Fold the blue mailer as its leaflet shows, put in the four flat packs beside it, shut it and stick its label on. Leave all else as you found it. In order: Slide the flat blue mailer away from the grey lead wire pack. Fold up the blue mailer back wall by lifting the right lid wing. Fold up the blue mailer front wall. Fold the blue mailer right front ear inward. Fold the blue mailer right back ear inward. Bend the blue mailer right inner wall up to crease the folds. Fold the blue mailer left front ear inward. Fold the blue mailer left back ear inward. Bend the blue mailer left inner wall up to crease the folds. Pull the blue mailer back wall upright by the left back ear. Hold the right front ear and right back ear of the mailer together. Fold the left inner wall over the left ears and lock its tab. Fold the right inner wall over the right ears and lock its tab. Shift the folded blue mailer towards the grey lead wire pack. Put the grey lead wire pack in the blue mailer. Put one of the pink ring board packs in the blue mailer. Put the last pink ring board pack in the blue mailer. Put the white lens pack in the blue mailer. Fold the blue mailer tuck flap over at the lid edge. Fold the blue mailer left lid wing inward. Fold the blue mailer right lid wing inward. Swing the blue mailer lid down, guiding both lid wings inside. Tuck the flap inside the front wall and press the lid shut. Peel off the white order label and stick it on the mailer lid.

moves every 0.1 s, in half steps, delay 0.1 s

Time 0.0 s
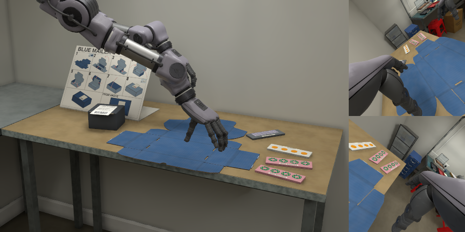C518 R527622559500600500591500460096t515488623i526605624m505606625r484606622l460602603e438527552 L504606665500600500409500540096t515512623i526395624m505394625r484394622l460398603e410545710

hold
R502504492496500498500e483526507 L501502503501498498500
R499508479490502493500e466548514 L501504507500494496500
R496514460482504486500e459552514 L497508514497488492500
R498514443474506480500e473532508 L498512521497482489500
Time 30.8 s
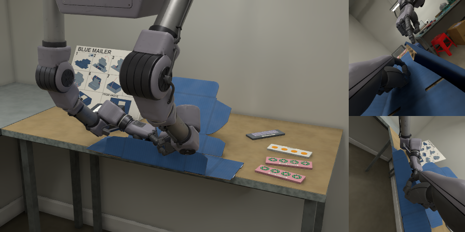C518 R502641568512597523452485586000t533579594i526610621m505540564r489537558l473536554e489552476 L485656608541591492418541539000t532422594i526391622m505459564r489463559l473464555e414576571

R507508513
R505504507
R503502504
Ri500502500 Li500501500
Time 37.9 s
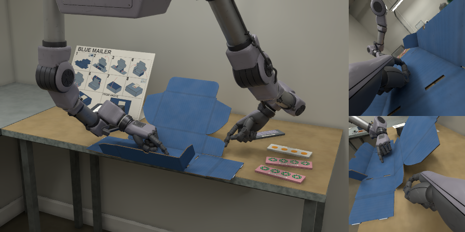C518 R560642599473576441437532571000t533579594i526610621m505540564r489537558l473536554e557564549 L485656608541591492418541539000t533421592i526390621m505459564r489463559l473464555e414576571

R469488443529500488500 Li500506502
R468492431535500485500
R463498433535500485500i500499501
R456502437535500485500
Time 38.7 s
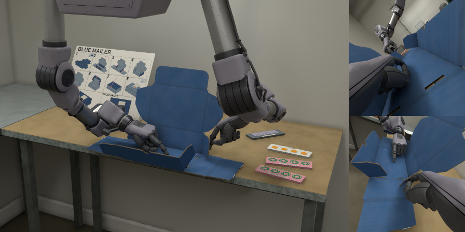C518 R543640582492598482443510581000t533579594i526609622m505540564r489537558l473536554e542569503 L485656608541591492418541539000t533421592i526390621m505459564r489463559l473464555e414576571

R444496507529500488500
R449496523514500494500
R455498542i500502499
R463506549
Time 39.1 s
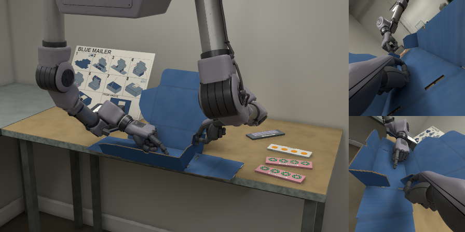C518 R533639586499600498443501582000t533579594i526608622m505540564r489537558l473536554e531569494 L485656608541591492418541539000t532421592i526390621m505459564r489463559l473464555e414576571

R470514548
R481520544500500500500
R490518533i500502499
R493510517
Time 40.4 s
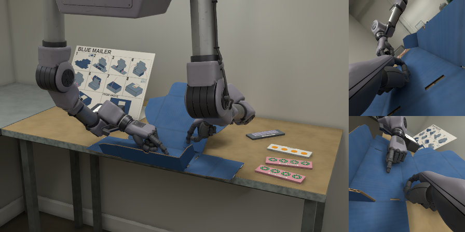C518 R527641596499600499442501582000t533579594i527611621m505540564r489537558l473536554e523573505 L485656608541591492418541539000t533421592i526390621m505459564r489463559l473464555e414576571

R489432435i500499500
R497432424505504503500
R510446420511506506500
R535470417516508508500
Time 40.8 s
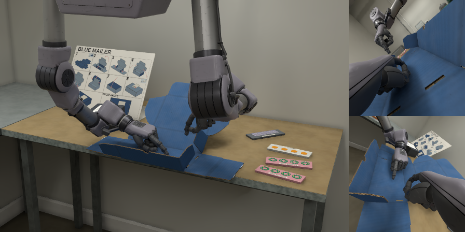C518 R525629585499600500443499582000t533579594i526610621m505540564r489537558l473536554e526567490 L485656608541591492418541539000t533421592i526390621m505459564r489463559l473464555e414576571

R556492419519510510500
R570510422519512510500
R574520419519514510500
R558536415520514508500
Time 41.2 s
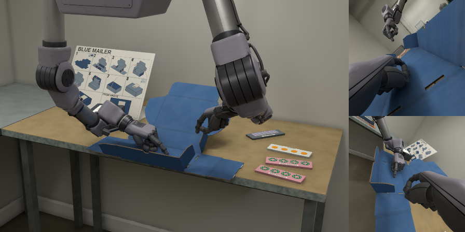C518 R533625571494599511448487584000t533579594i526610621m505540564r489537558l473536554e540552472 L485656608541591492418541539000t532421592i526390621m505459564r489463559l473464555e414576571

R540554406520514508500
R517566403520514508500
R505572403520514506500
R498580409520514506500
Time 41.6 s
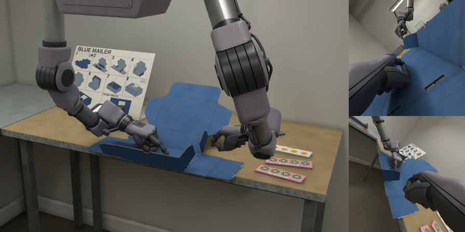C518 R543634552487595528458469586000t533579594i526610621m505540564r489537558l473536554e536546464 L485656608541591492418541539000t533421593i526390621m505459564r489463559l473464555e414576571

R500584419519514507500
R502594449519512507500
R504600484519512507500
R504594509517510507500
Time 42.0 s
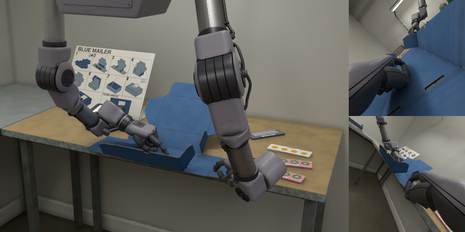C518 R543650537485589543468455583000t533579594i526610621m505540564r489537558l473536554e526554470 L485656608541591492418541539000t532421593i526390621m505459564r489463559l473464555e414576571

R505580516512508506500
R508548524505504503500
R512520533
R515504535
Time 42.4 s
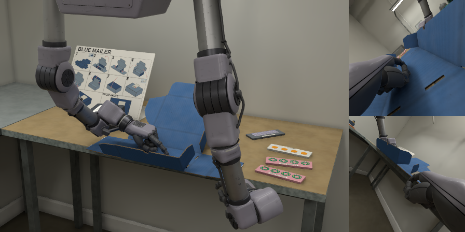C518 R544665541484583553475445580000t533579594i526610621m505540564r489537558l473536554e528568493 L485656608541591492418541539000t533421592i526390621m505459564r489463559l473464555e414576571

R518498534 Li500505501
R515484524
R507470508
R501454498
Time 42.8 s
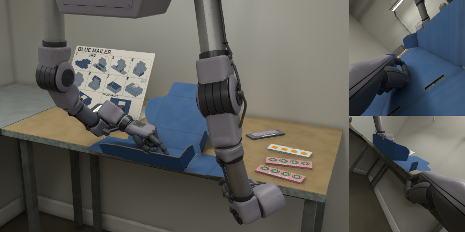C518 R547665548484584552475446580000t533579594i526610621m505540564r489537558l473536554e530569494 L485656608541591492418541539000t533421592i526390621m505459564r489463559l473464555e414576571

R498442499 Li500506502
R499432506497492501500
R496426516492480498500i500501500
R494420529488470494500 Li499507503
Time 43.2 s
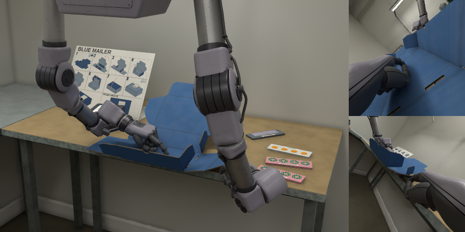C518 R547656548484584551475446581000t533579594i526609621m505540564r489537558l473536554e528562481 L485656608541591492418541539000t532421592i526390621m505459564r489463559l473464555e414576571

R485420537486464493500
R476424546486462493500
R467430550486462493500 Li500506502
R457440552489464492500
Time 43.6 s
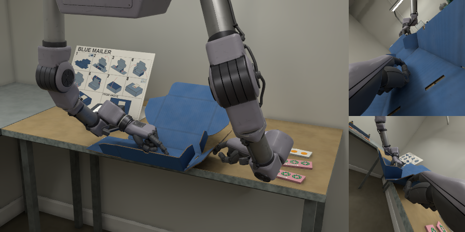C518 R544638555478590537452457577000t533579594i526609622m505540564r489537558l473536554e536554472 L485656608541591492418541539000t532421593i526390621m505459564r489463559l473464555e414576571

R453452552490468493500i500502499
R464472535493478496500 Lt501507507
Ri500503499
R496498498
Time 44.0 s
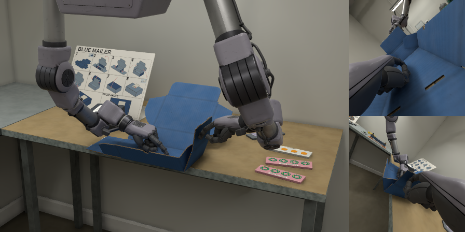C518 R536628564476594525434466567000t533579594i526609622m505540564r489537558l473536554e540554474 L485656608541591492418541539000t533421592i526390621m505459564r489463559l473464555e414576571

R499500497i500503499 Li500505502
R501498498500500500500
R505482498497496496500
R513458498491492491500
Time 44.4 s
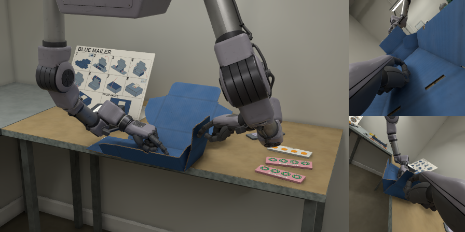C518 R536628564476594524434466567000t533579594i526610621m505540564r489537558l473536554e541554475 L485656608541591492418541539000t533421592i526390621m505459564r489463559l473464555e414576571

R519436499488486485500
R522426498484484483500
R519430499486486484500
R514442498489488487500
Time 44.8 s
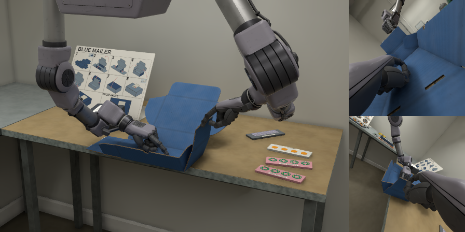C518 R540615564485598513424480562000t533579594i527611621m505540564r489537558l473536554e554547473 L485656608541591492418541539000t533421592i526390621m505459564r489463559l473464555e414576571

R508464497493492492500i500499500
hold
Lt500507508
hold
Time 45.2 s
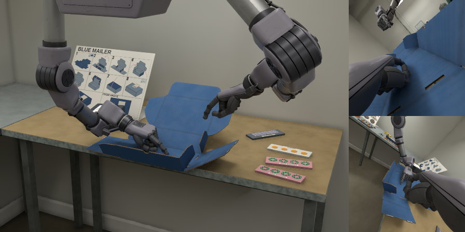C518 R542609564489599508421487560000t533579594i527611621m505540564r489537558l473536554e564540473 L485656608541591492418541539000t533421592i526390621m505459564r489463559l473464555e414576571

hold
Rt500495506i500499501m500499503
Rt498477521i500498502m500497517r500500501
Rt492449531i500496503m500519549r500501504l500500501 Li500506501
Rt487426525i500496503m500549557r500502506l500501503
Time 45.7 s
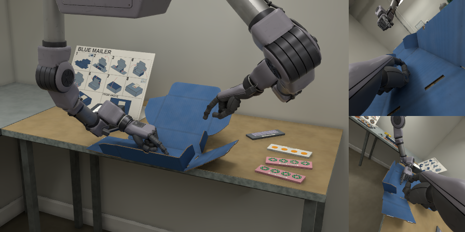C518 R541609564489599508421486560000t533573601i526610622m505538568r489537558l473536554e564540473 L485656608541591492418541539000t532421593i526390621m505459564r489463559l473464555e414576571

Rt485436512m500562543r500502506l500501504
Rt489455499m500547516l500501504 Lt501508508i500506502
Rt494477495m500528501r500501502 Li499507502
hold
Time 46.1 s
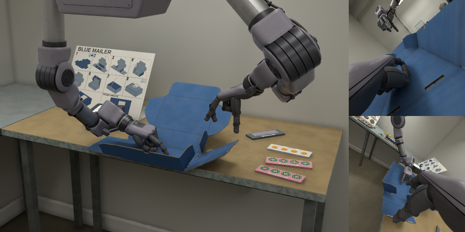C518 R541609564489599508421486560086t518498626i526605625m505594627r489539565l473537558e564540473 L485656608541591492418541539000t532421593i526390621m505459564r489463559l473464555e414576571

hold
Li499507503
Li499508503
Li499507503
Li500506503
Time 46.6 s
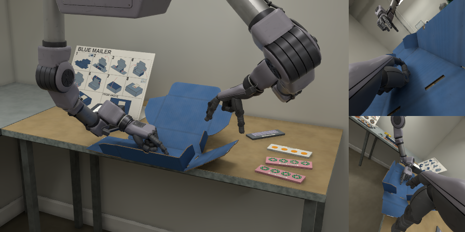C518 R541609564489599508421486560096t516487623i526604625m505606625r489540566l473537559e564540473 L485656608541591492418541539000t533421593i526390621m505459564r489463559l473464555e414576571

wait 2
R480506512498498499500t499509502i500496501m500496500 L493496496505496503500i500505502
R461512527t499513502i499493501m500493500 L488472498508492506500
R436518545497496496500t500515501i499491500m500490500 L476442503511490508500i500504501
R425520553497494494500t500512500i499494499m500489500 L468418510512486506500t500498499i500499499
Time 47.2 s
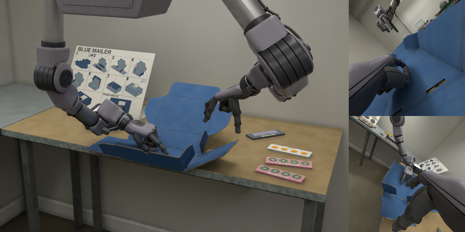C518 R538610566490599508420487559092t515494624i525598627m505603625r489540566l473537559e559546475 L484654607540591494416539538000t533427599i526394623m505459564r489463559l473464555e412576567

R422520559497494494500t500503500m500489500 L450420510512486504500t500495495i500496498
R420522558496494495500t500503500i500496499m500495500 L429430506511486506500t499494495i501495498
R420522558496492495500t500502500m500495500 L415444503512486506500
R420524558495492493500t500503500i500497500m500496500 L410452503513486505500t500498498
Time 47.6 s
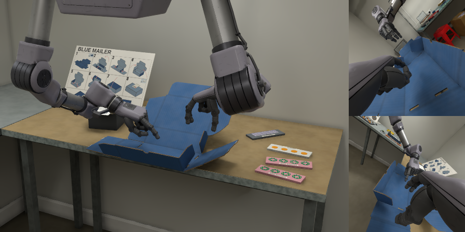C518 R523614577494600505417492556073t515503625i525591626m505591625r489540566l473537559e536564487 L474638610536593506411532534000t533424596i526392622m505459564r489463559l473464555e398572557

R420526558495494493500t500504500i500499500m500498500 L406458503512486504500t500499499
R424532555496494495500t500515499i500494500m500493499r500500498l500500498 L405460500511486506500
R440550545496494495500t500501500i500498500m500499500r500500501l500500501 L407468492512486506500
R459572531498494495500t500497500r500500501l500500501 L413482477512486506500
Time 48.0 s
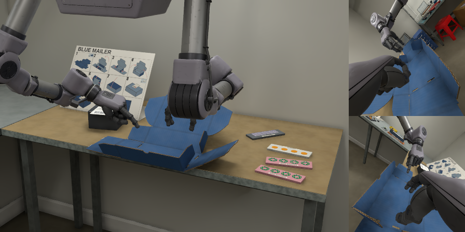C518 R507620589498600501415497552063t515510624i524588626m505587625r489540565l473537559e511572503 L455629611531594517407525527000t533422595i526390621m505459564r489463559l473464555e377562552

R479590514l500500501 L420502454512486506500
R492594503 L427518437512486506500
R502582496 L437526426511486506500
R503564499 L441530426511486506500
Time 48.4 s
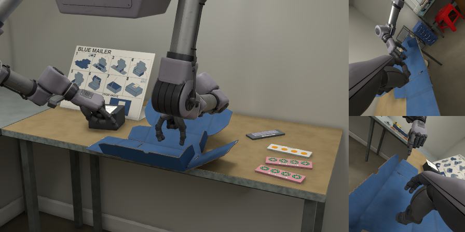C518 R501637593500600500413500549064t515507624i524587626m505586625r489540566l473537560e504573510 L437628603524593527404519520000t533422595i526390621m505459564r489463559l473464555e363547543

R500544500 L441536431511488506500
R501528498 L446546443509490505500
R502520501 L470560480507494504500
R501518503 L499570520
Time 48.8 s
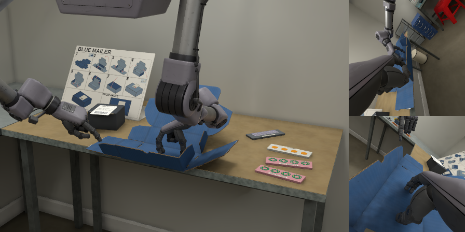C518 R501647593500600500413500550065t515507624i524587626m505586625r489540566l473537560e505574512 L425635589518592535402515512000t533422595i526390621m505459564r489463559l473464555e365539529

R503512504 L516568542
R502512501498500499500 L518556539
Rt498501500m500501501 L510532523
hold
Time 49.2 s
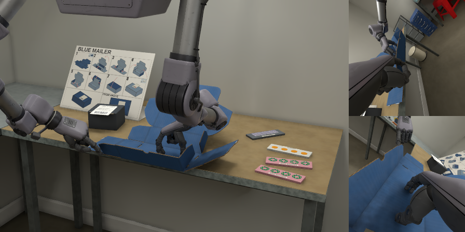C518 R501648593500600500413500550066t517506624i524587626m505586625r489540566l473537560e506574512 L426649595518591537402514512000t533422595i526390621m505459564r489463559l473464555e373550534

R501512498m500502501
Rt497502500 L500500500
hold
hold
Rt496502500 L511488522487500504500
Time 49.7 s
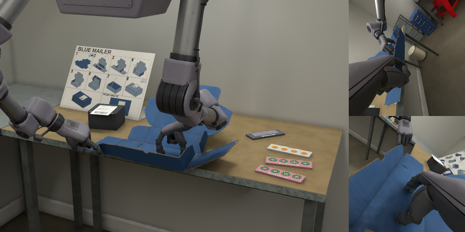C518 R501648593499600500413500550066t516506624i524587626m505586625r489540566l473537560e506574512 L427650596517591537402514512000t533422595i526390621m505459564r489463559l473464555e374551535

Rt496503500m500503501 L525476543474500511500
Ri500500499 L536470560467500516500
L540474557462500516500
L549476548462498516500
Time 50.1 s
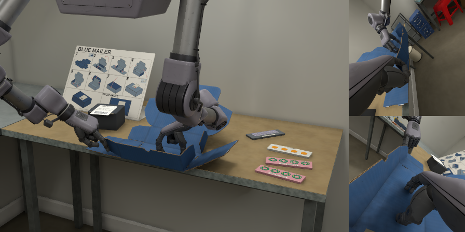C518 R501648593500600500413500550065t515507624i524587625m505586625r489540566l473537560e506574512 L432646603509597520401508510000t533422595i526390622m505459564r489463559l473464555e370553543

Rm500503502 L554478535464500517500
Ri500500501 L560482520476508512500
L562484510489516503500i500499499
Rm500504502 L564488495497520501500
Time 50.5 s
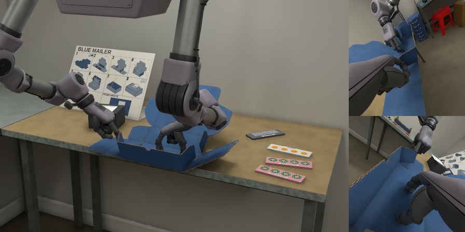C518 R501648593500600500413500550065t514507624i524587625m505586625r489540566l473537560e506574512 L443642609500600500401500512000t533422595i526391622m505459564r489463559l473464555e375562556

L558494485500522500500i500498499
Rt499501501i500499500 L548500473498524499500
L539504464498524499500
Rt500501501m500505502 L529508461498522499500i500498499
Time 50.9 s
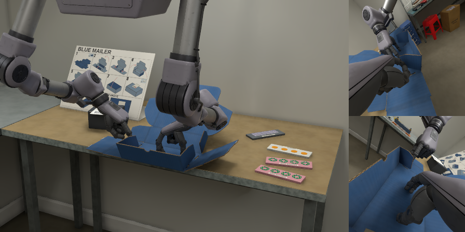C518 R501648593500600500413500550064t514508625i524587626m505586625r489540566l473537560e506574512 L454642605500600500404500528000t533422595i526391621m505459564r489463559l473464555e386567556

L521512464500520500500i500498499
Rt501499500m500503501 L510508476500512500500
Rt501504500i500497500m500498500r500500499l500500499 L504502493
Rt501510499i500494500m500494499r500500497l500500497 L502496517i500499500
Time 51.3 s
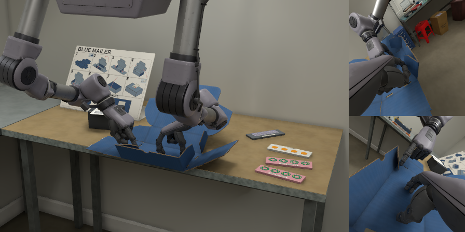C518 R501648593500600500413500550064t514508625i524587626m505586625r489540566l473537560e506574512 L457643598500600500408500539000t533422595i526390621m505459564r489463559l473464555e392569552

Rt502514499i499493500m500493499 L506492537
Rt501512499i500495500m500494500r500500497 L511484557495496504500i500500501
Rt501509500i500496500m500499500r500500497l500500498 L509480573489492508500
Rt501504500i500498500m500503501r500500497l500500498 L499476579485486512500
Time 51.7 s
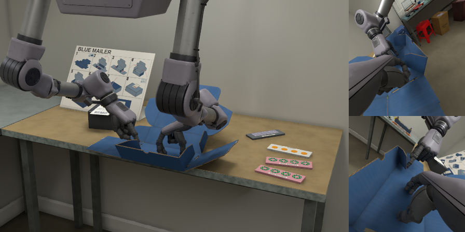C518 R501648593500600500413500550056t514512624i524585625m505580625r489540563l473537557e506574512 L459641607498600498407499537000t533422595i527389621m505459564r489463559l473464555e393570558

Rt501501500i500499500m500504500r500500497l500500498 L482476574480482517500i500501500
Rt500499500m500504500r500501498l500501498 L456478558476480519500
Rt500498500i500500501l500501499 L435480547476480519500
Rt500497500i500501500m500503500r500501501l500501501 L421482538476480519500
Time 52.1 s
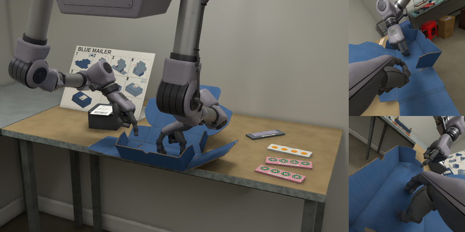C518 R501648593500600500413500550057t515512624i524585625m505583625r489541560l473538554e506574512 L453636620488598482404493526000t533422595i526390621m505459564r489463559l473464555e393572574

Ri500501500r500500502 L422484536476480519500
Rr500500503l500500502 L428486543476480519500
Rt500497500i500502500l500500502 L439488552476480519500
Rr500500502 L471496564476480519500
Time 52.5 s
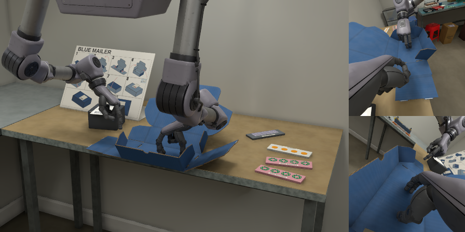C518 R501648593500600500413500550059t515511624i524584625m505585625r489541562l473538556e506574513 L438633628479591464402483514000t533422595i526390621m505459564r489463559l473464555e384568586

L505504573476480519500
Rm500501501r500499502l500499501 L525510578476480519500
Rm500501501 L529512578479482518500
L527526573486488513500
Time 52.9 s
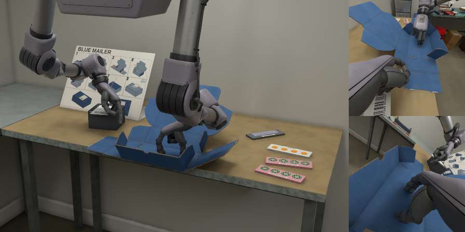C518 R501648593500600500413500550059t515511624i524584625m505585625r489540564l473538557e506574512 L438633642475580446404472503000t533422595i526390621m505459564r489463559l473464555e392568602

Rl500500501 L527542561
L535562541l500499502
R502500505500500500500 L503498506496500500500r500499502
L503496506l500499503
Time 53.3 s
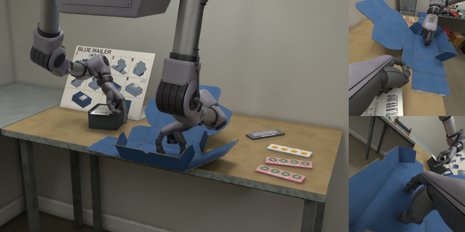C518 R501648593500600500413500550060t514511624i524585625m505585625r489540564l473538558e506574513 L441634647475579444404470501000t533422595i526390621m505459564r489464556l473465551e399567609

Lr500499502l500499503
R502500501 Lr500499502
hold
R501502498t500498500i500501500m500501500r500500502l500500501 L501496494
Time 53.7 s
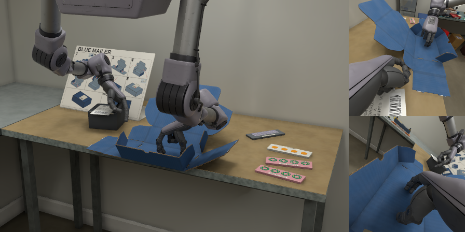C518 R501648594499600500413499550062t515509624i524586625m505586625r489540564l473538558e506574513 L441633648475578443404470501000t533422595i526390621m505459564r489463558l473464554e399567611

R501504498 L503480490r500499501
R504506497m500502500 L503472490
R504510497 Lr500500499
L501494498
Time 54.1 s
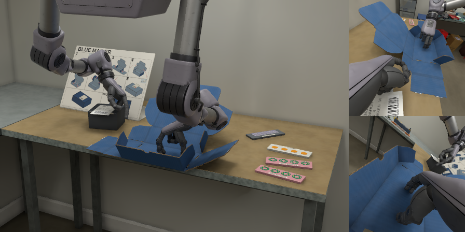C518 R501648594499600500413499550064t515508624i524587625m505586625r489540566l473538559e506574513 L442629647475577442405470501000t533422595i526390621m505459564r489462559l473464555e398567609

hold
R502510496t500498501
Rt500497501
Rt499497501m500501501
hold
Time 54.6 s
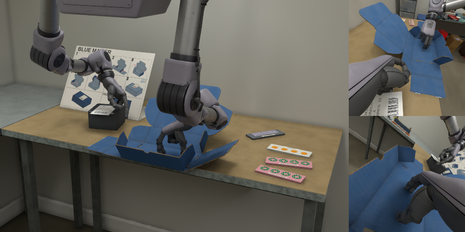C518 R502648594500600500413500550064t516509625i524587625m505587625r489540566l473538559e506574513 L442629647475577442405470501000t533422595i526390621m505459564r489462558l473464555e398567609

Rt499496500 B500498500
B500497501
Rt499495500 B500495501
B500494500
Rt498492499m500499500 B500492499
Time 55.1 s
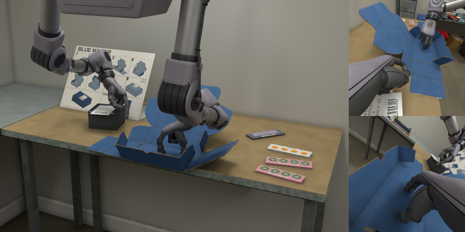C518 R502648594500600500413500550063t516510625i524587625m505589625r489540566l473538559e507574512 L442629646475577442405470501000t533422595i526390621m505459564r489462558l473464555e399567609

Rm500498500 B500491500
Rt498490499m500497500 B500490500
Rm500495500 B500490500
Rm500494501 B500489500
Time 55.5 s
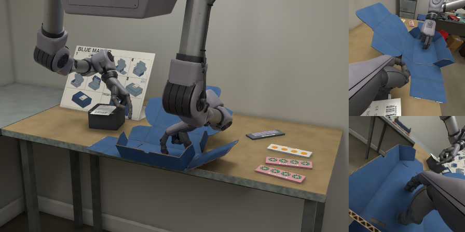C518 R505648592499600501413499550068t515507624i524587625m505591625r489540566l473538559e510574511 L446629645475577442405470501000t533422595i526390621m505459564r489462558l473464555e402567607

Rm500494500 B500489500
Rm500494500 B500490500
Rm500494500 B500490500
Rt499488500 B500491500
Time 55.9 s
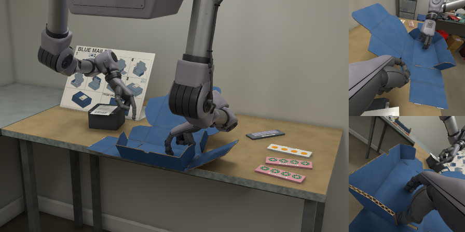C518 R509648591499600501413499550063t515510624i524587625m505588625r489540566l473538559e514574509 L449629643475577442405470501000t533422595i526390621m505459564r489462558l473464555e406567605

Rt499485500 B500492500
Rt499483500m500499500 B500494500
Rt499481499 B500495500
Rt499479499m500501500
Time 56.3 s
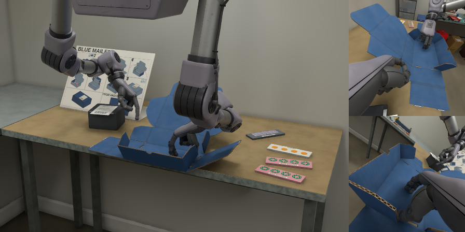C518 R512648589499600500413499550056t515514624i524587625m505584625r489540566l473538559e517574507 L452629642475577442405470501000t533422595i526390621m505459564r489462558l473464555e409567604

Rt499478498m500502500
Rt499478498m500503500
Rt499478498m500503500
Rt499479498m500503500
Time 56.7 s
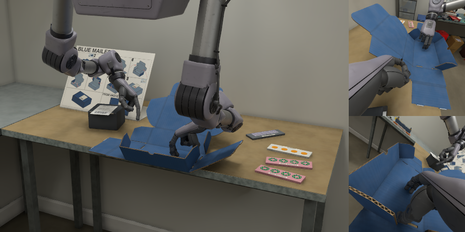C518 R513648589500600500413500550061t515510624i524587625m505584625r489540566l473538559e518574507 L453629642475577442405470501000t533422595i526390621m505459564r489462558l473464555e410567604

Rm500503500
Rt499483497
Rt499485497
Rt500487497m500502501
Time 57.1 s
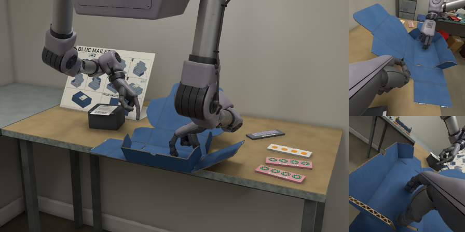C518 R513648589500600500413500550067t515505624i524587625m505587625r489540566l473538559e518574507 L453629642475577442405470501000t533422595i526390621m505459564r489462558l473464555e410567604

Rt500489498
Rt500492498
Rt500504501
R500500500500500500500t500506501m500499501
